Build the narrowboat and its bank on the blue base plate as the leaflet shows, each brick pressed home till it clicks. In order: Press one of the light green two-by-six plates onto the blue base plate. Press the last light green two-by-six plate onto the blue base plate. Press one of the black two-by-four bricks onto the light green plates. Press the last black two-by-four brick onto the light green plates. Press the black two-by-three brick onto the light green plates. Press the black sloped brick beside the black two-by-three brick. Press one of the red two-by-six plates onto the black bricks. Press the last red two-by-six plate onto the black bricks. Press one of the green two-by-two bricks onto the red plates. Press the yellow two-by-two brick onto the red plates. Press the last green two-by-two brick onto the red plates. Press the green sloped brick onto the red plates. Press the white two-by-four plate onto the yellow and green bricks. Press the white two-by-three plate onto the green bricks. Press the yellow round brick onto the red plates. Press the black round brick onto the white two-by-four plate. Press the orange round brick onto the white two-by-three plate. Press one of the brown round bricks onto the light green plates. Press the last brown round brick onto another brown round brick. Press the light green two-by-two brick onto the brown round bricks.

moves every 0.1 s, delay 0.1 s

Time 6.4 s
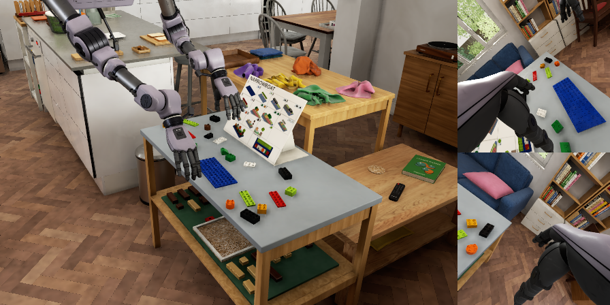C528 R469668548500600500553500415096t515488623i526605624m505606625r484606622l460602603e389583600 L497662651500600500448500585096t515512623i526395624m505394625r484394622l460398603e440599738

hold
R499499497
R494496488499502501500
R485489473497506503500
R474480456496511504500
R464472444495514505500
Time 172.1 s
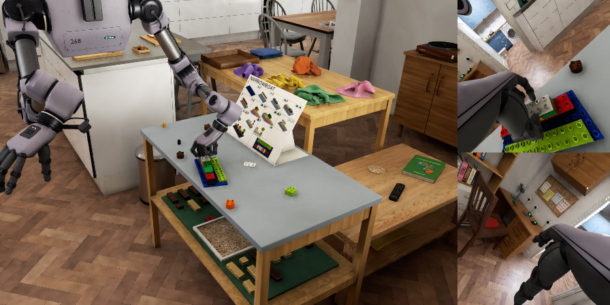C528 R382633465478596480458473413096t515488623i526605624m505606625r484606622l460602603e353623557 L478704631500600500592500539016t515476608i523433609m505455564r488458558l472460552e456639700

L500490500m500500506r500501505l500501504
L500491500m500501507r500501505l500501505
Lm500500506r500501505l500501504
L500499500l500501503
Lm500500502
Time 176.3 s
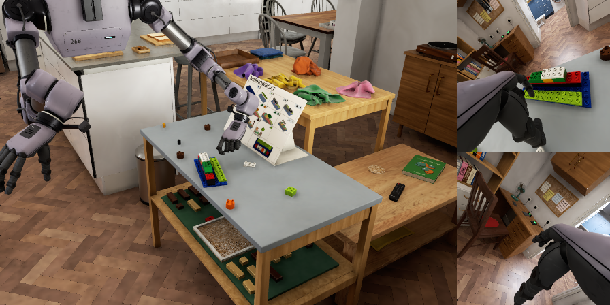C528 R382633465478596480458473413096t515488623i526605624m505606625r484606622l460602603e353623557 L508701636500600500548500588029t516484608i524423610m505456574r489460566l473462560e473622711

L539510506500474499500
L533513506500478499500
L522514504499485499500
L511514502500492499500
L504510500
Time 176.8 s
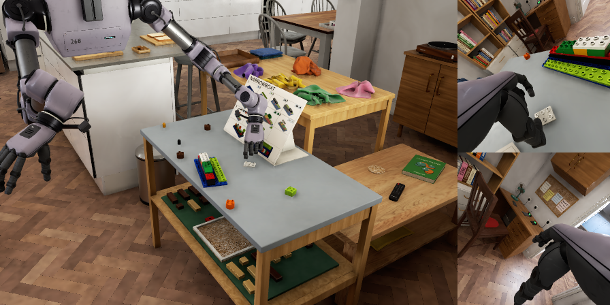C528 R382633465478596480458473413096t515488623i526605624m505606625r484606622l460602603e353623557 L525707639500600500511500599029t516483608i524423610m505456574r489460566l473462560e473624707

L500504499500499500500
hold
hold
hold
hold
L500508500
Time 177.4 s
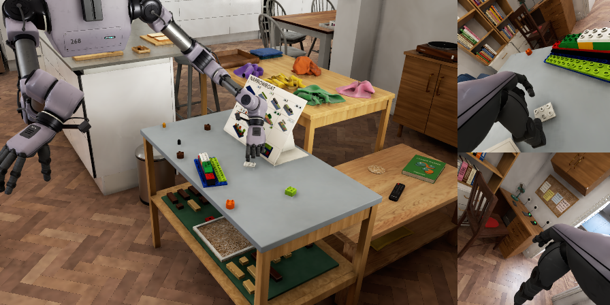C528 R382633465478596480458473413096t515488623i526605624m505606625r484606622l460602603e353623557 L525709639500600500509500600029t516483608i524423610m505456574r489460566l473462560e473625707

L500516500
L499519499
L500518500
L500514501
L500507500
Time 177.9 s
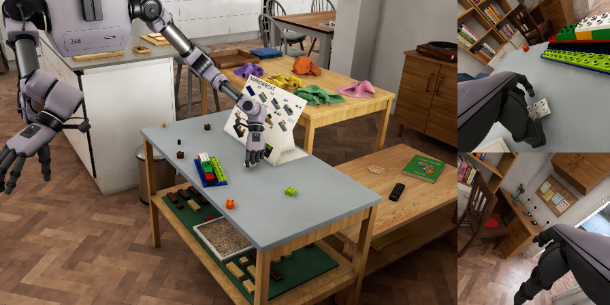C528 R382633465478596480458473413096t515488623i526605624m505606625r484606622l460602603e353623557 L525717639500600500509500600029t516483608i524423610m505456574r489460566l473462560e471629700

L500503500
hold
hold
Lt500495500i500503500
Lt500493500i500505500
hold
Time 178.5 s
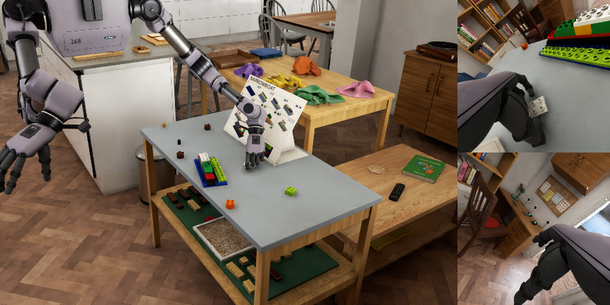C528 R382633465478596480458473413096t515488623i526605624m505606625r484606622l460602603e353623557 L525718639500600500509500600024t516480608i523426609m505456574r489460566l473462560e471630699

L500501500i500505500
Li500505500
L500501500t500499500
Lt500498500i500504500
Li500504500
Lt500501500i500501500
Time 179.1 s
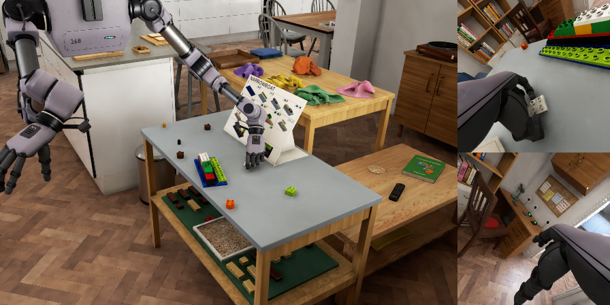C528 R382633465478596480458473413096t515488623i526605624m505606625r484606622l460602603e353623557 L525719639500600500509500600017t516477608i523433609m505456574r489460566l473462559e471630699

Lt500498499i500502499m500500497r500500498l500500498
Li500502499r500500497
Lt500496499i500504499m500500497r500500497l500500497
Lm500500497r500500497
Lm500500497r500500497l500500498
Lm500500497r500500497l500500498
L499496500
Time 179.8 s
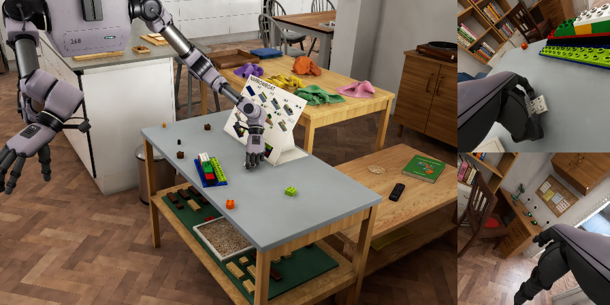C528 R382633465478596480458473413096t515488623i526605624m505606625r484606622l460602603e353623557 L525719639500600500509500600015t515475608i523434609m505456569r489460561l473462556e471630699

L498489499500502500500m500500497r500499498l500500498
L490483495500508499500t501496500i500504499m500500497r500499498l500499498
L477477488500516499500
L466477483500523500500
L460480480500528501500i500505498r500499499l500499499
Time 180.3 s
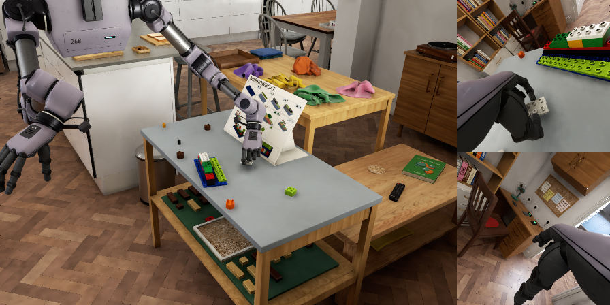C528 R382633465478596480458473413096t515488623i526605624m505606625r484606622l460602603e353623557 L518710635501600500526500597015t516475609i523434609m505456565r488459558l473461553e470628705

L458483478500531501500
L456484477500532501500
L456484477500531501500
L457485478500530501500
L461490480500528501500
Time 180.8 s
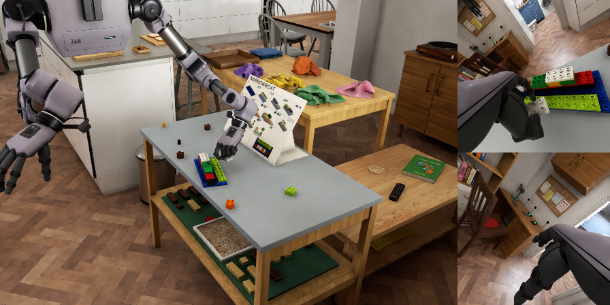C528 R382633465478596480458473414096t515488623i526605624m505606625r484606622l460602603e353623557 L495701623501600500574500567015t516475609i523435609m505456565r488458557l472461552e464636696

L465496481500525501500
L474502486500519500500
L486508492501510500500
L495509498501503501500
L499505499t501495498i500504499
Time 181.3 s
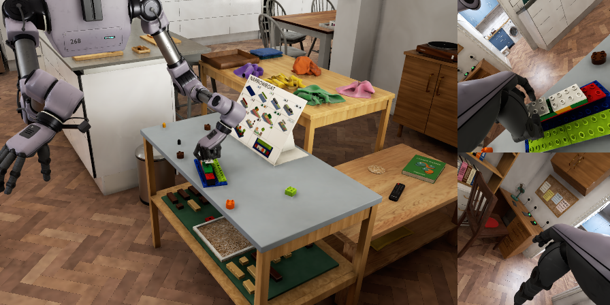C528 R382633465478596480458473414096t515488623i526605624m505606625r484606622l460602603e353623557 L481701616500600500592500539015t516475609i523435609m505456565r488458557l472461552e455643684

L500503499
hold
hold
hold
L499501502500501499500
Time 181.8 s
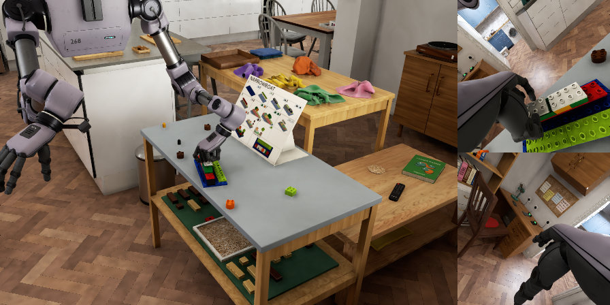C528 R382633465478596480458473413096t515488623i526605624m505606625r484606622l460602603e353623557 L481702616500600500592500539014t516475609i523434610m505456565r488458557l472461552e455643683

L498503503500502499500
L498503502
L499503500
L500502500
L500501501
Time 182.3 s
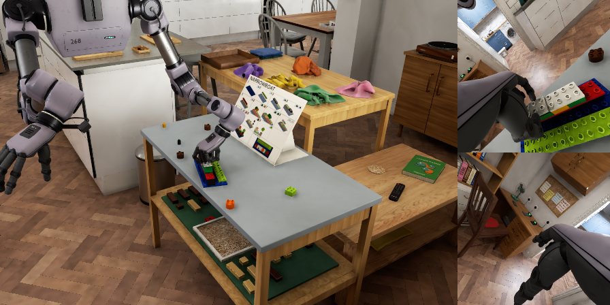C528 R382633465478596480458473413096t515488623i526605624m505606625r484606622l460602603e353623557 L481704617501600500593500537015t516475609i523434610m505456565r488458557l472461552e454643683

L500502502
L500504501
hold
L500503501
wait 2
L500502501t500498499i500503499
L500501501t500501500i500501500
Li500499500
L500499500t500501500
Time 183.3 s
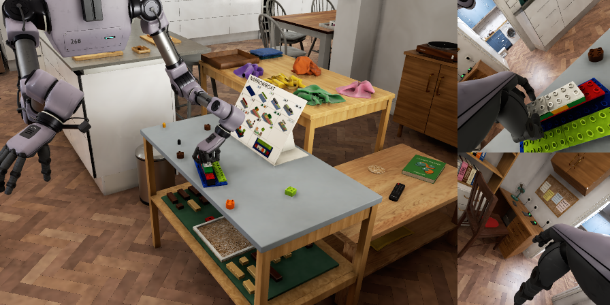C528 R382633465478596480458473413096t515488623i526605624m505606625r484606622l460602603e353623557 L481704617501600500593500537015t516475608i523434609m505456565r488458557l472461552e454643683

L500495500t500501500i500498500
L500492500t500502500i500497500m500500502r500501502l500501501
L500491500i500497500m500501505r500501505l500501504
L500491500m500500506r500501506l500501505
Lm500500506r500501505l500501505
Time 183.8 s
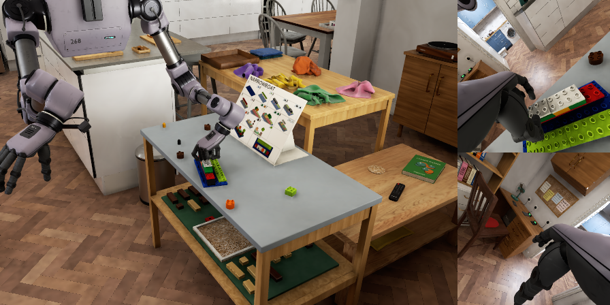C528 R382633465478596480458473413096t515488623i526605624m505606625r484606622l460602603e353623557 L481700617501600500593499537019t516478608i523430609m505457569r489459562l473462556e455643685

Lm500500504r500501504
L500500500m500500503l500500502
Ll500500501
Lt500498500i500501500l500500501
L500501500t500495500i500505500
L500502500t500492500i499508500
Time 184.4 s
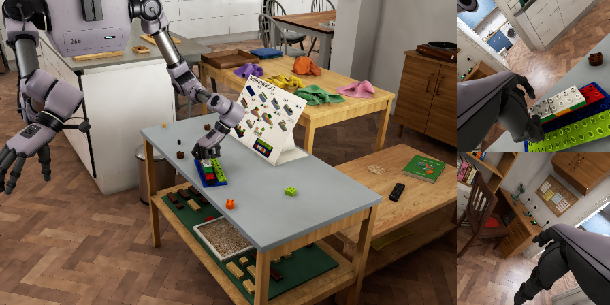C528 R382633465478596480458473413096t515488623i526605624m505606625r484606622l460602603e353623557 L481700617501600500593499537018t516477608i523431609m505457574r489460566l473462559e455643685

L500503500t500490500i499510500
L500503500i500505500
L500503500t500499500i500501500
L500503500t501502499i500505498m500500499r500500499l500500499
L500503500t500505500i500501500m500500501r500500501l500501500
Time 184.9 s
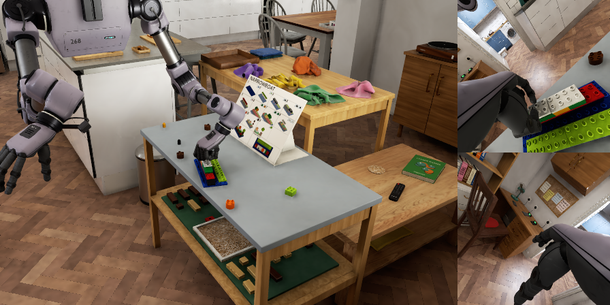C528 R382633465478596480458473413096t515488623i526605624m505606625r484606622l460602603e353623557 L481701617501600500593500537004t516467608i522440609m505457574r489460566l473462559e454643684

L500504500t500500501i500501500m500500501r500500501l500500501
L500507500t500499500i500500501l500500501
L501509500t500491497i499507497m500500498r500499498l500499498
L500512500t501487495i499511494m500500497r500500497
L500514501m500500497r500500497l500500497
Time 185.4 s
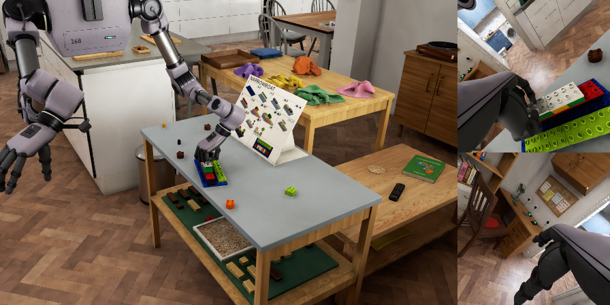C528 R382633465478596480458473413096t515488623i526605624m505606625r484606622l460602603e353623557 L482703617501600500593499537000t516464605i522447606m505456573r489460565l473462559e454643683

L500513502t501494499i500503500m500500497r500500497l500500498
L499513502t500498502i500501502m500500497r500500497l500500498
L499513502t500499503i500500503m500500497r500500497l500500498
L498512502t499501504i500499504m500500497r500500497l500500498
L498503502t499502504i500498504m500500497r500499497l500500498
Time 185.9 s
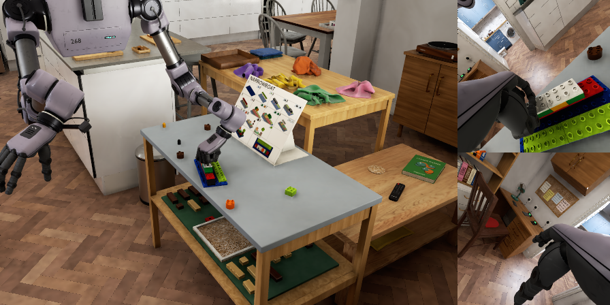C528 R382633465478596480458473413096t515488623i526605624m505606625r484606622l460602603e353623557 L482705617501600500593499537000t517460602i521449603m505456568r489460560l473462555e454643682

L497493501500500501500t499503504m500500497r500499497l500499498
L498483500t499502503i500496503m500500497l500499498
L500477500t499504503i500495503m500500506r500501506l500501505
L501486500i500495502m500499508
L500496500m500500506r500501506
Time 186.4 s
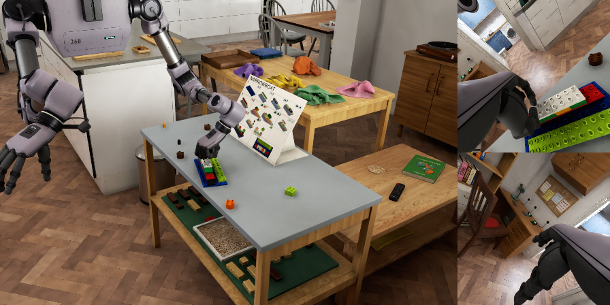C528 R382633465478596480458473413096t515488623i526605624m505606625r484606622l460602603e353623557 L481697617501600500593499537000t515464608i522444609m505457569r489460561l473462556e456642686

Lt500501500m500500504r500500504l500500502
hold
R500500500 L500500502t500502500i500498500l500500501
L501501507500499500500t500506500i500495500
L502503516500497500500t500509500i501492500
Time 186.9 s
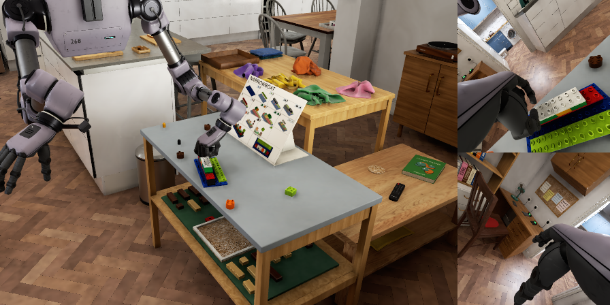C528 R382632465478596480458473413096t515488623i526605624m505606625r484606622l460602603e353623557 L481697618500600500593500537003t515466608i522441609m505457574r489460566l473463559e457641687

L503505530500494500500t500509501i501491500
L504506541500492500500t500506500
L505507549500491501500
L505507553500490501500
L506508555500490500500
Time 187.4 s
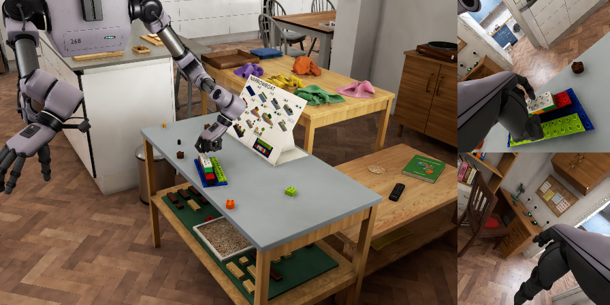C528 R382632465478596481458473413096t515488623i526605624m505606625r484606622l460602603e353623557 L483700638500600500587500549017t515476608i523431609m505456574r489460566l473463559e464627714

L506508552500491500500
L505508543499492500500
L504508532499494500500
L502509518500497500500
L500509506
